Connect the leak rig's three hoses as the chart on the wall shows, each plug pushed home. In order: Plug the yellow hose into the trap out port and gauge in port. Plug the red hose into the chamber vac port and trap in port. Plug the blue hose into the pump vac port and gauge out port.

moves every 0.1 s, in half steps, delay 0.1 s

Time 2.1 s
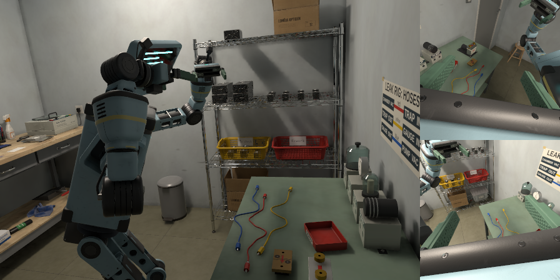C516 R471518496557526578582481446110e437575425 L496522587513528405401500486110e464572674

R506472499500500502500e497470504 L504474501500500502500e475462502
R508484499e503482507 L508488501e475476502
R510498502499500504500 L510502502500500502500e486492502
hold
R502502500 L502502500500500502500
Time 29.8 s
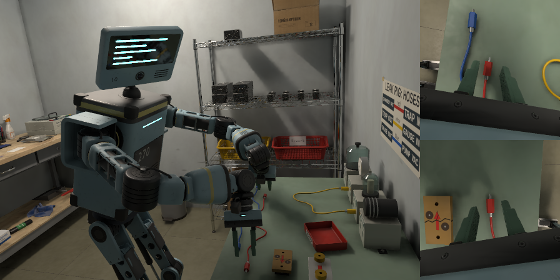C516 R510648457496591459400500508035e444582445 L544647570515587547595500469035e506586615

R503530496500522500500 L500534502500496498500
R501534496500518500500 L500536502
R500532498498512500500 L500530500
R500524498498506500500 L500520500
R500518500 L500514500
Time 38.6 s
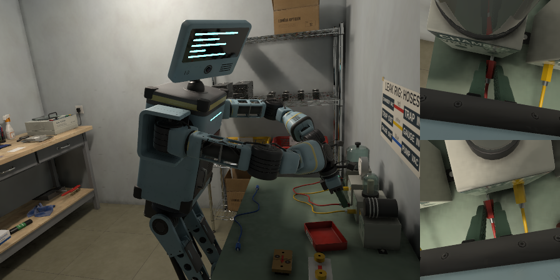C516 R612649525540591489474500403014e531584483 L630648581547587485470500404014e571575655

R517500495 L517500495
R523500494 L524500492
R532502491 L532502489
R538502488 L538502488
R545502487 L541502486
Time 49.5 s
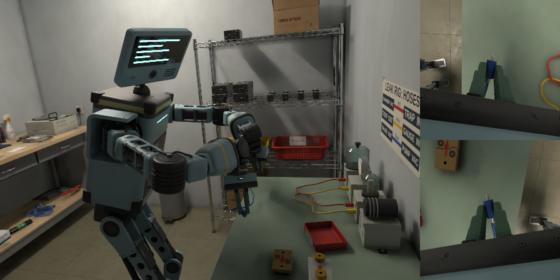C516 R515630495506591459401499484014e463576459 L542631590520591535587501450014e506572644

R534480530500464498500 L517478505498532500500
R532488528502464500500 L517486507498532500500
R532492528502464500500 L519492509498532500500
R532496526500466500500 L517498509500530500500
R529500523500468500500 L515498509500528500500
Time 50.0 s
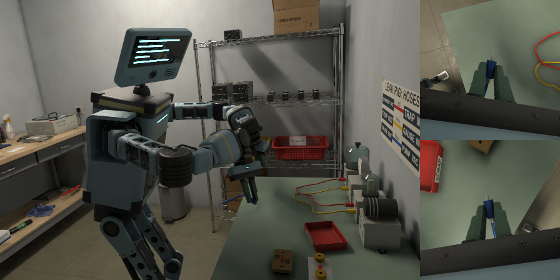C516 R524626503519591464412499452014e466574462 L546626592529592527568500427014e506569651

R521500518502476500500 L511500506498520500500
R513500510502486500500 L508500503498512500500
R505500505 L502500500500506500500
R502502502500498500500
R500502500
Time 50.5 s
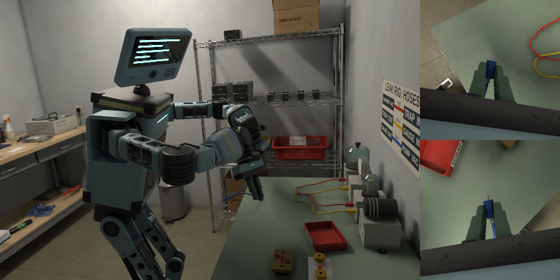C516 R528626507524591468421500439014e467574463 L548626593533592523558500418014e506569654

hold
B501500500
B507499497
L502500500 B519498492
L504502499500500502500 B532497486
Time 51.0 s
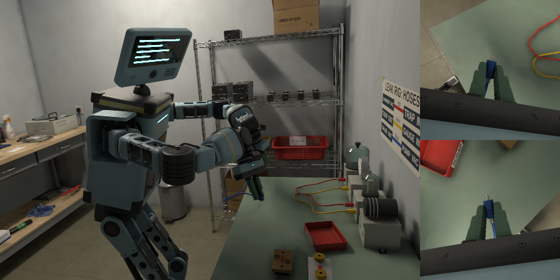C516 R529625505525591467420500439014e469574462 L551625591534591523557499418014e510569652

Le500492500 B544495482
L508506499 B554494478
B560493475
B563493473
B562493474
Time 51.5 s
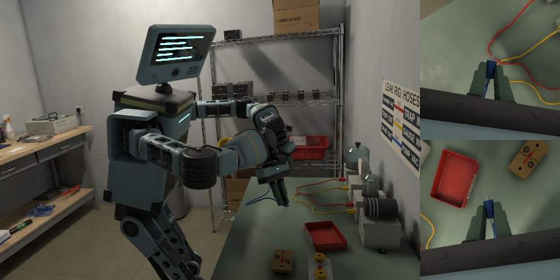C516 R551626488521591466416499446014e487574450 L580626572534592520550500413014e543568636

B558493476
B551494478
B543495482
B531496487
B518498492
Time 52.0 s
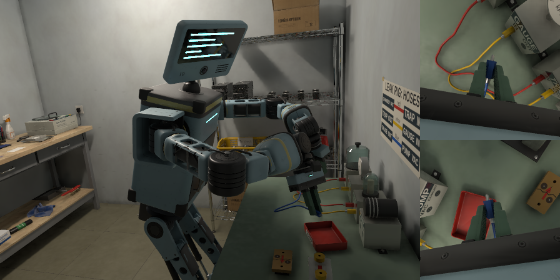C516 R570626471518592464412499453014e502574438 L604626552535592517543500410014e571568620

hold
hold
hold
hold
hold
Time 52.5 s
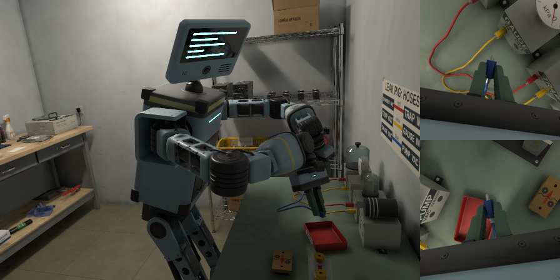C516 R569626470519591464412500453014e502574438 L604626552536592517543500410014e573568619

hold
hold
hold
hold
hold
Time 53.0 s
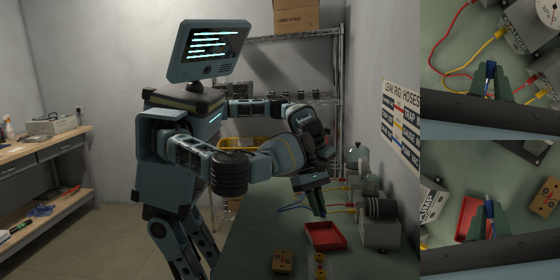C516 R570626470518591464412499453014e502574438 L605626552536592517543500410014e573568619

R509506508500492500500 L504506499500508500500
R520514515500484500500 L507514497500516500500
R531524523500474500500 L511524498500524500500
R540530531500466500500 L513530496498530500500
R543532533502464500500 L513532494498532500500
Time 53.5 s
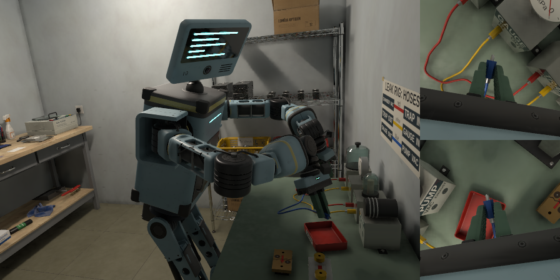C516 R576631475524592468421499438014e505576440 L607630551538592511527500404014e573570621

R545532536502462500500 L513534492500534500500
R543534535500462498500 L513534492500534500500
R543536535500462498500 L515534494498534500500
R543536535502462500500 L515536494498534500500
R541538535502464500500 L513538494500534500500
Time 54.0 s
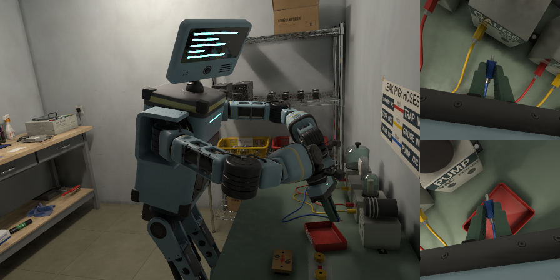C516 R587640484534592479447500415014e511580446 L611640549540592498496500400014e573574624

R539540535500464500500 L511538494500534500500
R536536530500468500500 L509536495498530502500
R527528523502476500500 L509528497498522502500
R516520515502484498500 L507518497500514500500
L500510498
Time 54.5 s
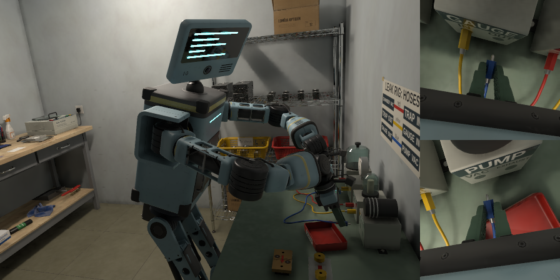C516 R596648491538592489471500404014e515584451 L614648548538592489472500404014e572578626

R502502502
hold
R500500500
R500500498 L502498500
R505500497500498500500 L507498497
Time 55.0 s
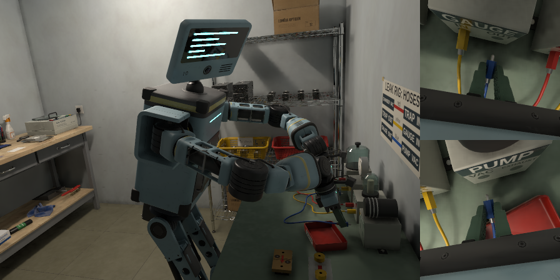C516 R596649492538592489471500404014e515585451 L613648548538592489472500404014e572579626

R513502494500496500500 L513498496
R519502493 L517498495
R521502493500498500500 L519498493
R517500495e511492508 L517500495
R515500494 L513500496
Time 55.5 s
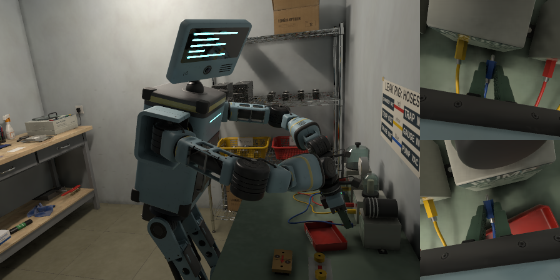C516 R600649490538592490474500404014e516584453 L618648546538592489472500404014e572579624

R513500494 L513500496
R513500496 L515500496
R515500496 L515500494
R517502495 L517500495
R523502494 L525498494
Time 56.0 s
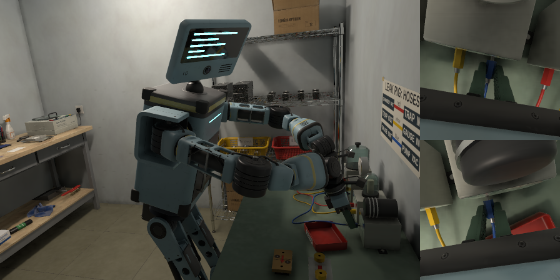C516 R603649489538592490473500404014e518584455 L620648545537592489472500404014e572580621

R532502491 L532498491
R538502488 L538498488
R545504487 L543500487
R545504487 L540500488
R536504490 L538500490
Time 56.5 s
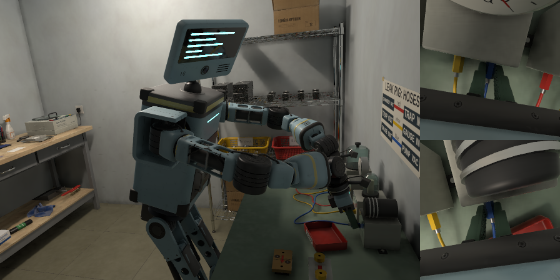C516 R605649489536593490473500404014e520584458 L622648545535593491472501404014e571580618

R528504492 L530498493
R517502497 L519498495e502488512
R506502499 L508498499
R500502500 L502498500
R498502500 L500498502
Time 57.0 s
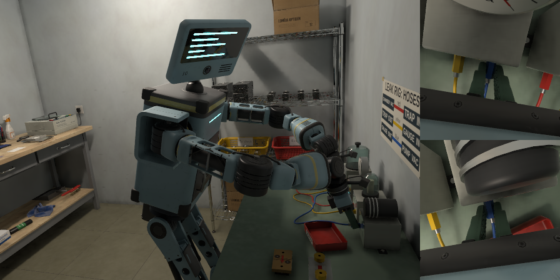C516 R604649489538592490473500404014e519584455 L622648545537592489472500404014e572579621

hold
hold
hold
hold
R498502500500500500518 L500498502500500500518
hold
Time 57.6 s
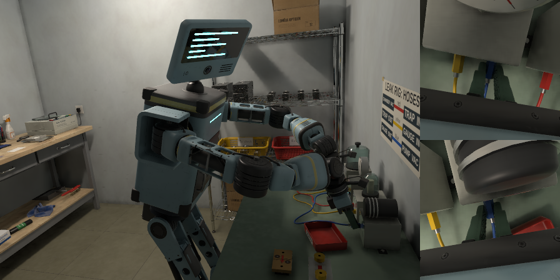C516 R604649489539592490474500404024e518584455 L622648545538592489471500404019e572579621

hold
hold
R498490502 L496492499
R489474504 L488476502
R476454508500500500509 L475454506500498498509
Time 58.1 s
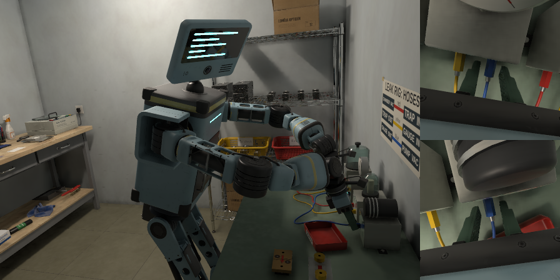C516 R603647489539592490474500404032e518583453 L620646545538592489471500404032e573577622

R464438512 L462440512
R453432517498500498522 L451432514498500498519
R444434517 L444436517
R444438517500500498513 L443440517500500498514
R444442517e480468474 L443442515
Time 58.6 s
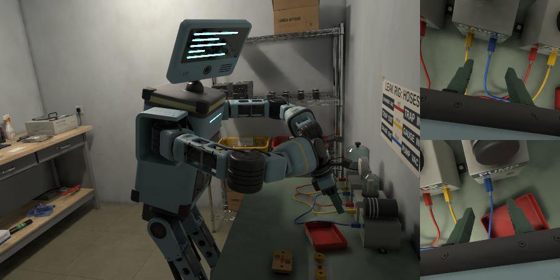C516 R590630493540591489474500404067e512576446 L607629549540591488472500404068e573568632

R453454515500500500505e485472481 L453454513500500500504e499468520
R468468509498500500500 L468470509500500500500
R485482506 L483482505
R494496501
hold
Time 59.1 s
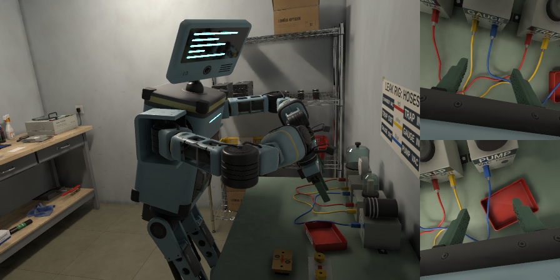C516 R582623495541591489474500404072e509572443 L599622552540591488472500404072e573564635

hold
hold
hold
hold
hold
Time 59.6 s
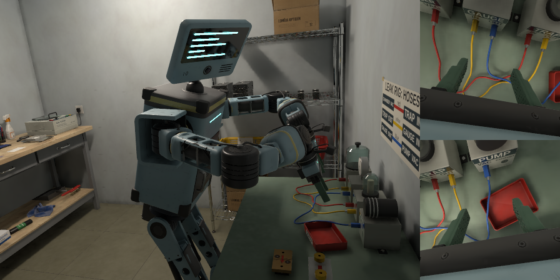C516 R582623495541591489474500404072e509572443 L599622551540591488472500404072e573564635

hold
hold
hold
hold
hold
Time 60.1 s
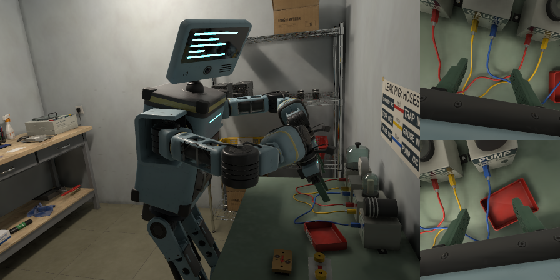C516 R582623495541591489474500404072e509572443 L599622551540591488472500404072e573564635

done
